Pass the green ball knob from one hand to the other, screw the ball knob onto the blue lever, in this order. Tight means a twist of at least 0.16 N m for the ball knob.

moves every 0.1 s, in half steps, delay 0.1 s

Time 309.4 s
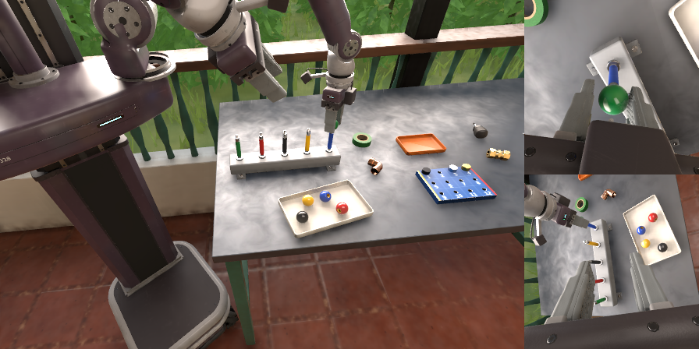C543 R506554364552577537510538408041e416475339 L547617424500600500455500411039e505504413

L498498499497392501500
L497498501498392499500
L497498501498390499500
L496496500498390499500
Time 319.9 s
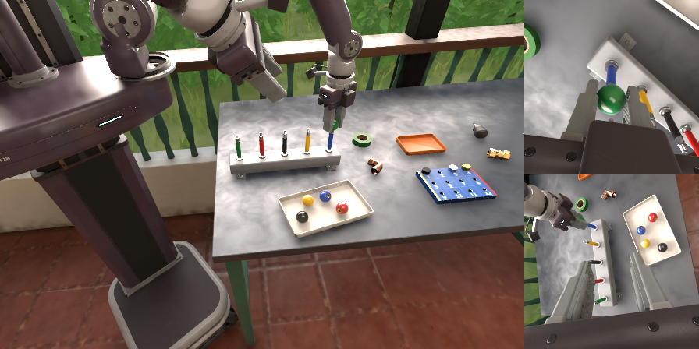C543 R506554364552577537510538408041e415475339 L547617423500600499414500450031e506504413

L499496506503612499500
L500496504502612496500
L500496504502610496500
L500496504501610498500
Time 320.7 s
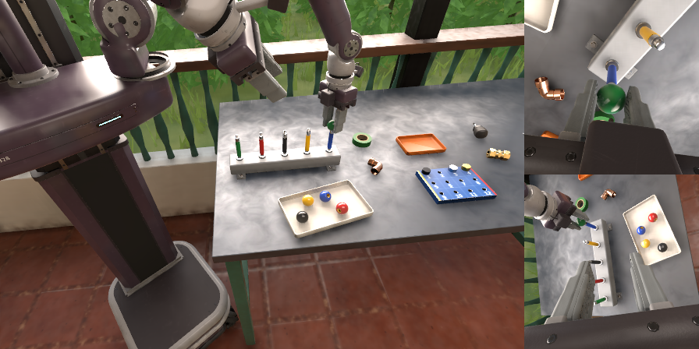C543 R506554364552577537510538408041e416475339 L547617424500600500446500584039e506504413

L497496501500398500500
L496496498500392500500
L496496498500390500500
L498498499500390500500
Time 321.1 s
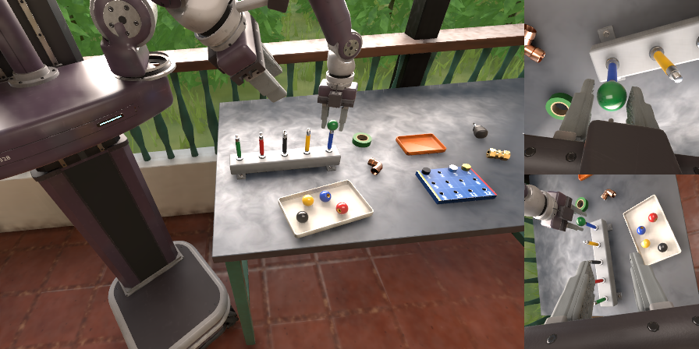C543 R506554364552577537510538408041e415475339 L547617424500600500403500525039e505504413

L497498501500392500500
L497498501498392499500
L497498501498390499500
L497498501500390500500
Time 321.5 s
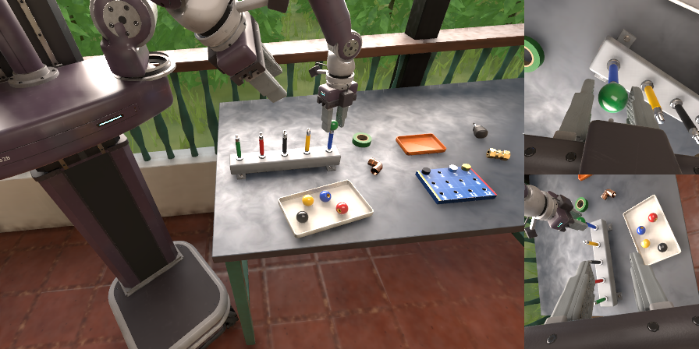C543 R506554364552577537510538408041e415475339 L547617424500600500416501446039e505504413

L496496500499392502500
L496496498497390501500
L498498499498390499500
L497498501500390500500
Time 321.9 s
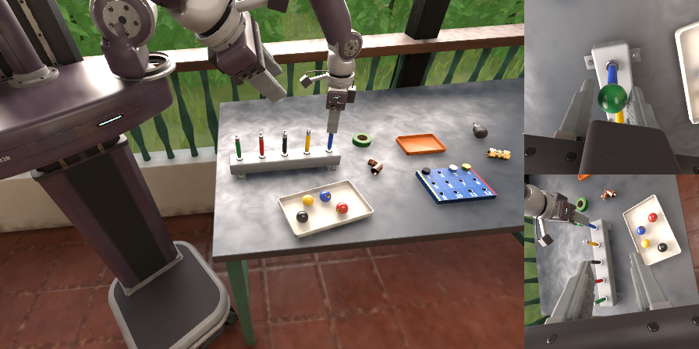C543 R506554364552577537510538408041e415475339 L547617424500600500485500401039e505504413

L497498501500392500500
L497498501498392499500
L496498500498392499500
L496496500498392499500
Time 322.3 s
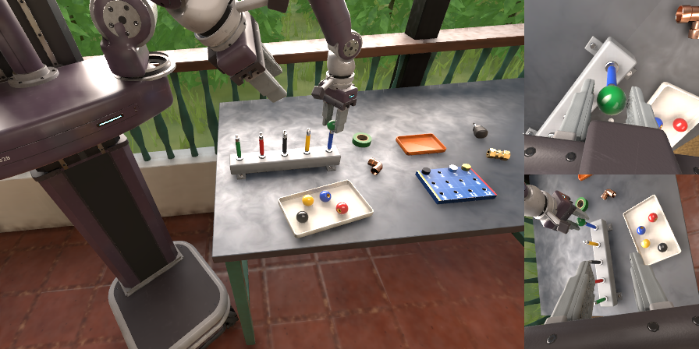C543 R506554364552577537510538408041e415475339 L547617424500600500562500422039e505504413

L498496499500390500500
L498498499499392502500
L497498501498392499500
L497498501498392499500
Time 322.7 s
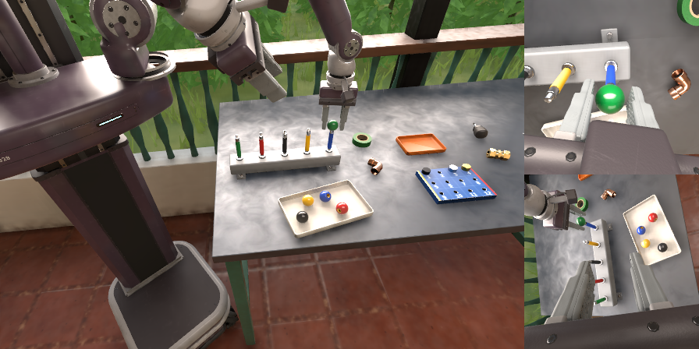C543 R506554364552577537510538408041e415475339 L547617424500600500600500494039e505504413

L497498501498392499500
L497498501500392500500
L498496499500392500500
L498496499500390500500
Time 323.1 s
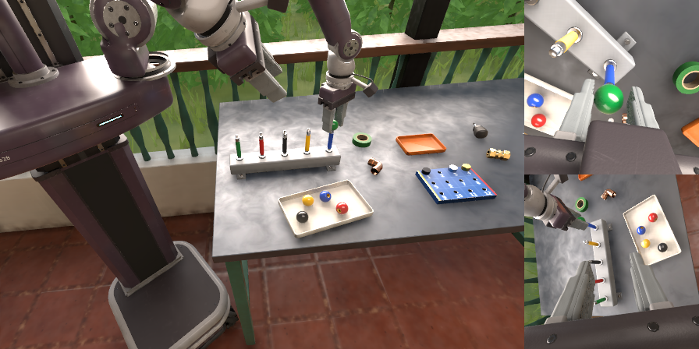C543 R506554364552577537510538408041e415475339 L547617424500600500572500570039e505504413

L497498501500392500500
L496498500498400499500
L496498500498436499500
hold
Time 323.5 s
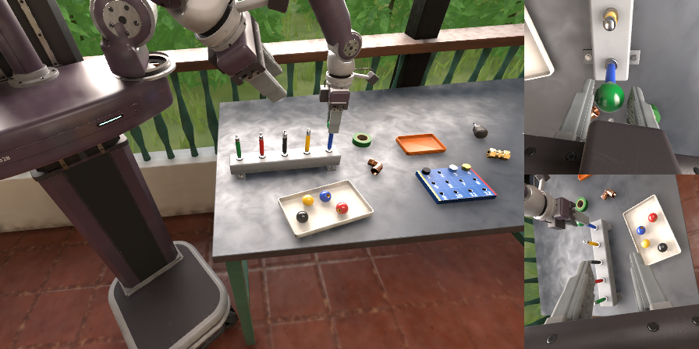C543 R506554364552577537510538408041e415475339 L547617424500600500504500600039e505504413

hold
hold
L498496499500500500488
hold
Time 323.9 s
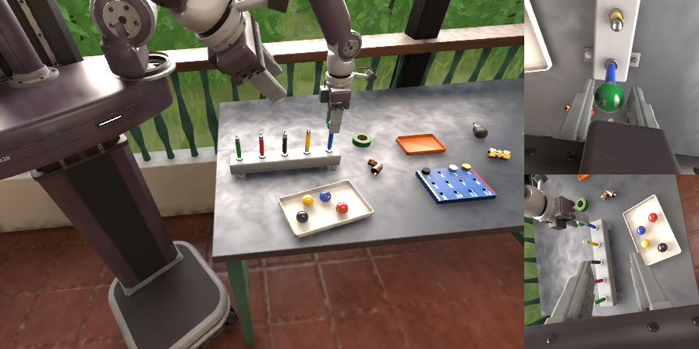C543 R506554364552577537510538408041e415475339 L547617424500600500500500600034e505504413

hold
hold
L498496504503526499494
L498496504503568499500
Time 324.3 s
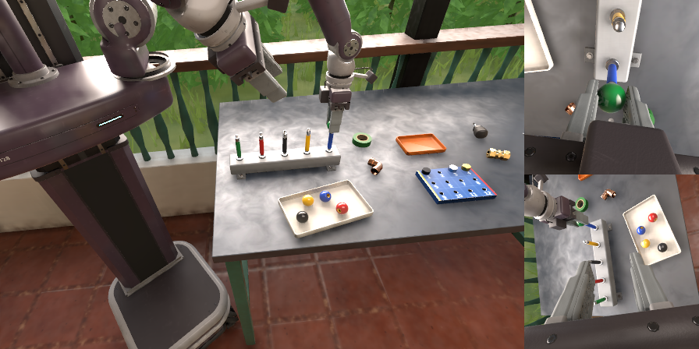C543 R506554364552577537510538408041e415475339 L547617424500600500502500600031e505504413

L498496504501596498500
L498496504501606498500
L498496504503608499500
L498496504503608499500
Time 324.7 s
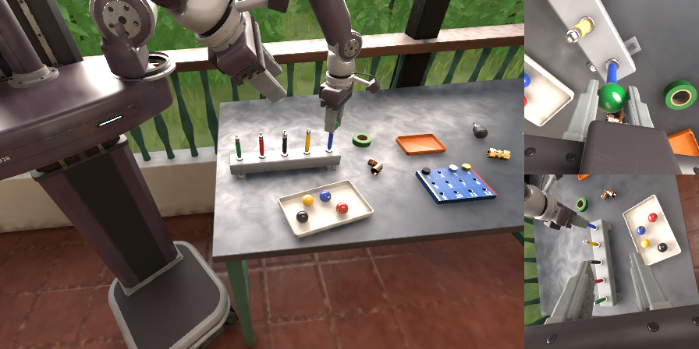C543 R506554364552577537510538408041e415475339 L547617423500600499567501574031e505504413

L500496504501608498500
L500496504501608498500
L500496504502608496500
L500496504502608496500
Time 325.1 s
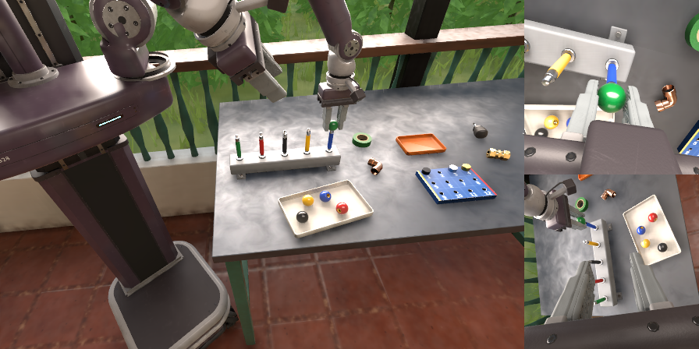C543 R506554364552577537510538408041e415475339 L547617423499600500600501502031e505505413

L500496504502606496500
L500496504501608498500
Re502504501 L500496504501608498500e506498501
L500496504501608498500
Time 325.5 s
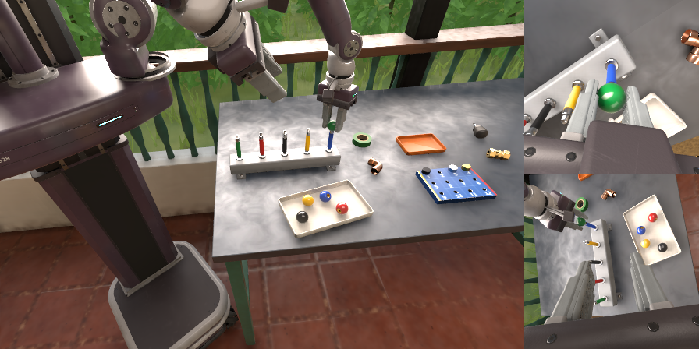C543 R506554364552577537510538408041e415475339 L547617423499600500571500429031e505505413

L497498501500478500500
hold
hold
hold
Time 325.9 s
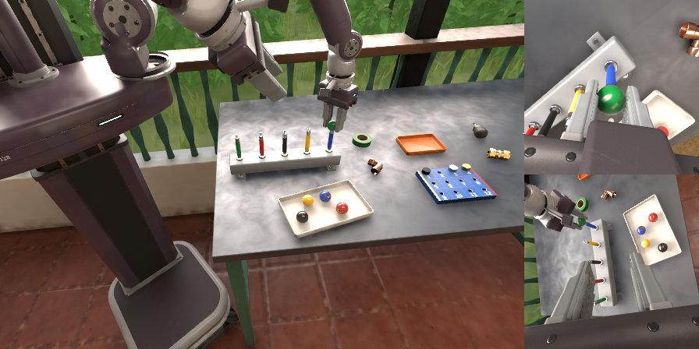C543 R506554364552577537510538408041e415475339 L547617424500600500571500429031e506504413

hold
L494498499500512500500
L494498499500524500500
L494498499500528500500
L494498499500528500500
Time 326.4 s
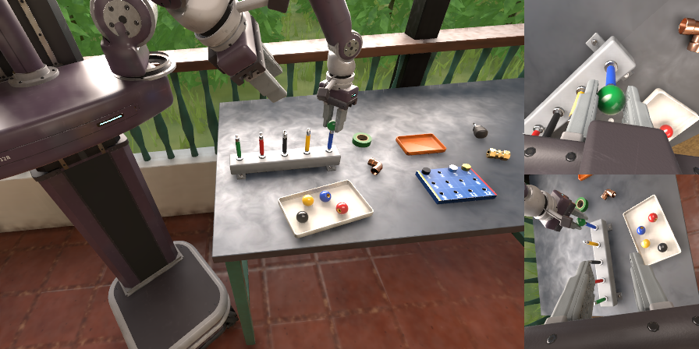C543 R506554364552577537510538408041e415475339 L547617424500600500565500424031e506504413

L494498499499530502500
L494498499499532502500
L494498499500532500500
L494498499500528500500
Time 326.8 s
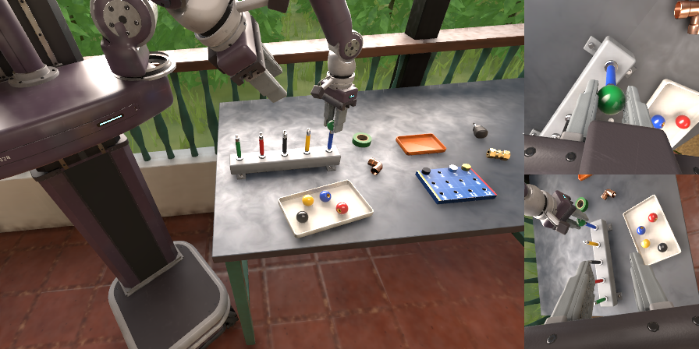C543 R506554364552577537510538408041e415475339 L547617424500600499548500412031e506504413

L494498499500518500500
hold
hold
L496498500500504500521
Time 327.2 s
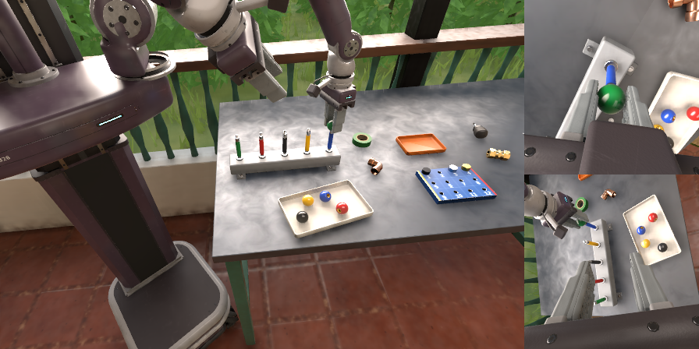C543 R506554364552577537510538408041e415475339 L547617424500600499538500407031e506504413

hold
hold
hold
hold
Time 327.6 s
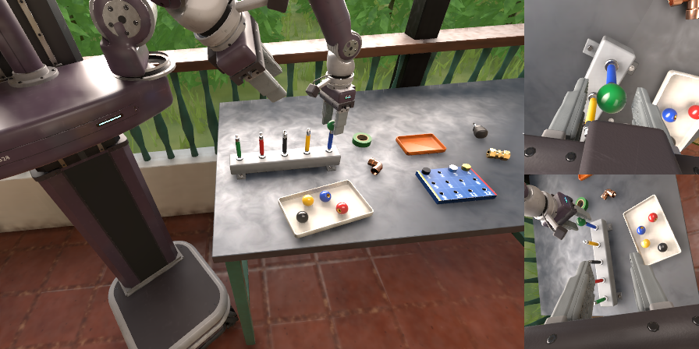C543 R506554364552577537510538408041e415475339 L547617424500600499536500407052e506504413

hold
Re496512500 L497474501
L498448499500498500500
L498430499
L498424499
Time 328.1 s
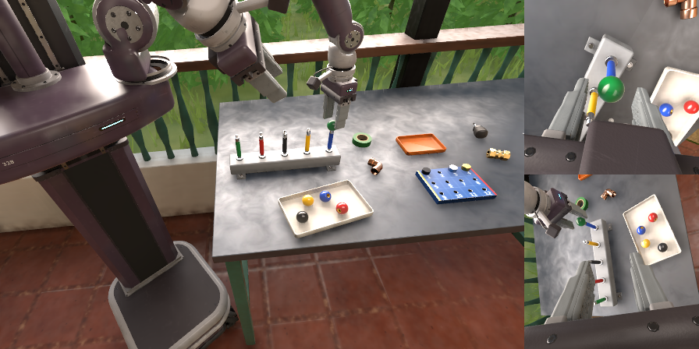C543 R506554364552577537510538408041e415477339 L547610424500600500537500407052e503501413

L497430501
L499438502
L499448502
L497458501
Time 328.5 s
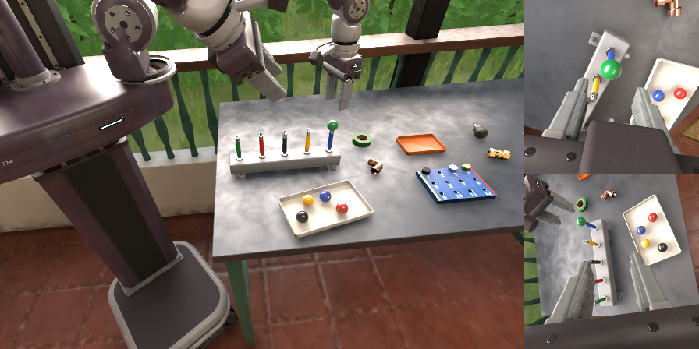C543 R506554364552577537510538408041e415477339 L547596424500600500537500407052e499491412

L496476498
L498490499
hold
hold
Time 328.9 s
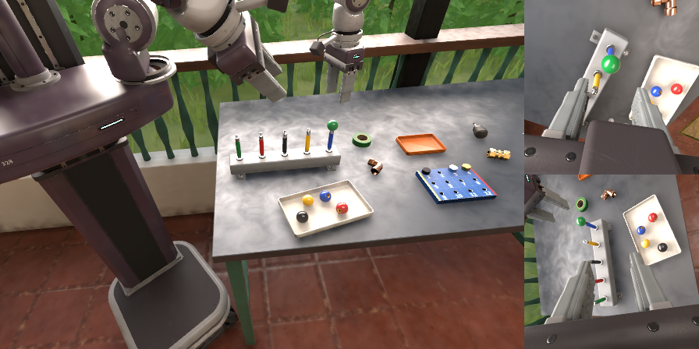C543 R506554364552577537510538408041e415477339 L547592424500600500537500407052e497488411

hold
hold
hold
hold
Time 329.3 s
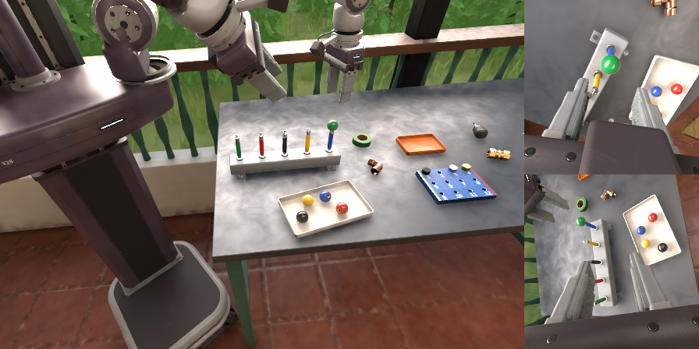C543 R506554364552577537510538408041e415477339 L547592424500600500537500407052e497488411

hold
hold
hold
hold
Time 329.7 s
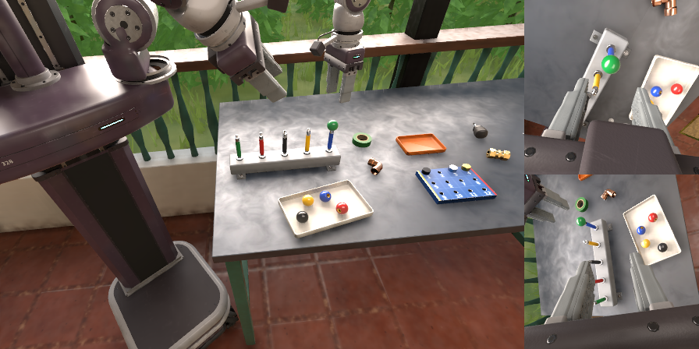C543 R506554364552577537510538408041e415477339 L547592424500600500537500407052e497488411

done
